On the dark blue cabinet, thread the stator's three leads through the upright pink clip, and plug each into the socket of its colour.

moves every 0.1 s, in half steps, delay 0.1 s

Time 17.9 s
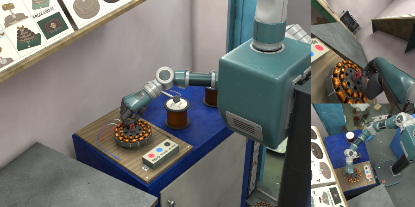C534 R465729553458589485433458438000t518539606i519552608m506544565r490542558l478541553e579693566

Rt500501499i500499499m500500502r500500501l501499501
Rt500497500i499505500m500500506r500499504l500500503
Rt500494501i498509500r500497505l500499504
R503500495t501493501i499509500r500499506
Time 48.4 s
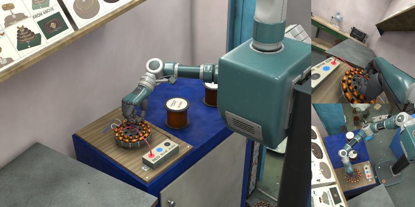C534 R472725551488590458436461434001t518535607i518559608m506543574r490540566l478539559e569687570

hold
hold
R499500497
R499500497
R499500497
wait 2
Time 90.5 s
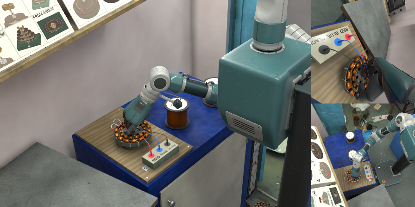C534 R473730553481588543437522425024t516520606i516575608m506543574r490540566l478539560e571704551

R504496500
R504494500
R504494500
hold
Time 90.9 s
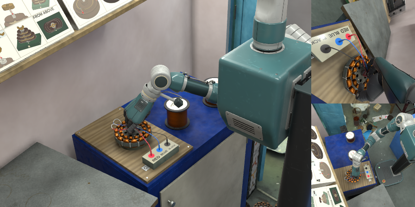C534 R473730554481588543437522425024t516520606i516575608m506543574r490540566l478539560e572703551

hold
hold
hold
hold
hold
R500500496
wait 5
R498498496
R497498493
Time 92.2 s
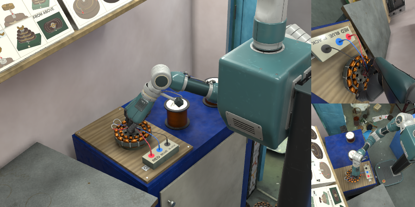C534 R474729554481588543437522425024t516520606i516575608m506543574r490540566l478539560e572703552

R495498492
R495498492
R495498492
R495496492
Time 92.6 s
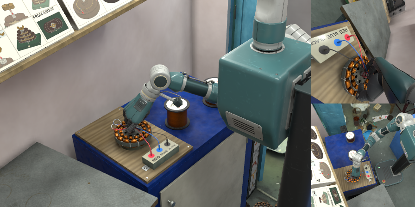C534 R473729553481588543437523425024t516520606i516575608m506543574r490540566l478539560e571703551

R496492491
R496488491
R496482491
R496478491
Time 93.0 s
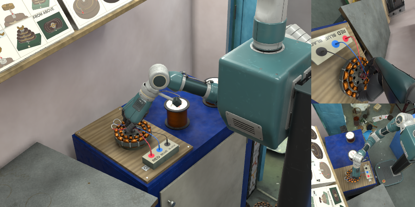C534 R472727552481588543437523425024t516520606i516575608m506543574r490540566l478539560e570703551

R500486493
hold
hold
hold
R504478493500500504500
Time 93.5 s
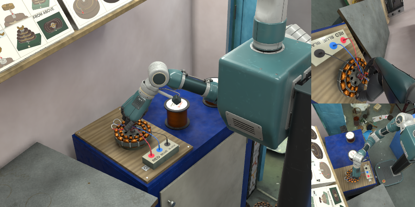C534 R472725551481588543437523425024t516520606i516575608m506543574r490540566l478539560e569703551

R512456488498502508500
R520448482496504511500e512506496
R528452477496504511500
R536456470497504510500
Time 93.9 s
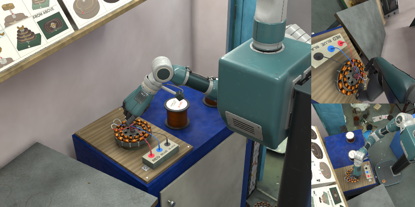C534 R474718549477588541435518426024t516520606i516575608m506543574r490540566l478539560e570703551

R544460466497502510500
R549464461497502510500
R550462460494504510500
R549462461494504510500
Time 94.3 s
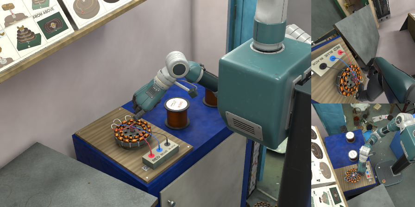C534 R482709542471587539433510427024t516520606i516575608m506543574r490540566l478539560e578705550

R545466464497502510500e530510485
R528478477
hold
R499500497
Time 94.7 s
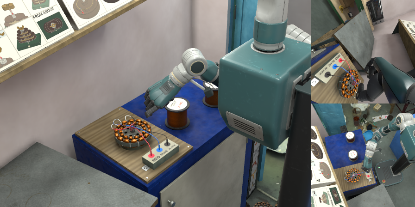C534 R491702536465586537431504428024t516520606i516575608m506543574r490540566l478539560e584708547

hold
hold
hold
hold
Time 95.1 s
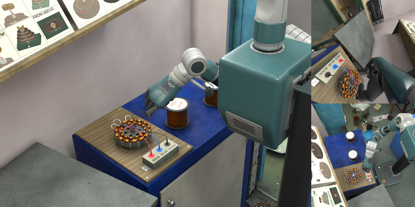C534 R491702536466586537431504428024t516520606i516575608m506543574r490540566l478539560e584708547

hold
hold
hold
hold
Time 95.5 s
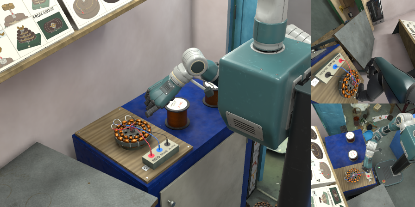C534 R491702536466586537431504428024t516520606i516575608m506543574r490540566l478539560e584707547

hold
hold
hold
hold
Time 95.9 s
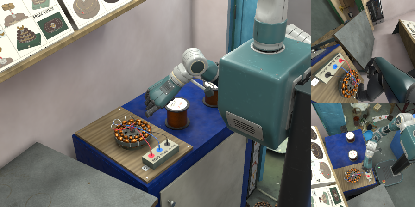C534 R491702536466586537431504428024t516520606i516575608m506543574r490540566l478539560e584707547

done
